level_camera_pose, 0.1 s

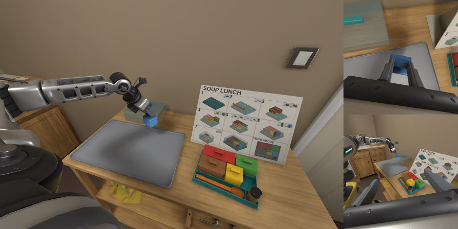R 371 156 -40, -61 15 78, 75 -21 62, 110. L -109 337 508, 34 86 39, 75 1 -67, 31. Base. Head 37 34. Camera 1303, 0 56 83, 100 0 0
R593539240439515578575479562110 L473584377534586539575501433031 B500500500 E500500

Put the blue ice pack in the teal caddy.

L487584368541586531560501420018 E499500
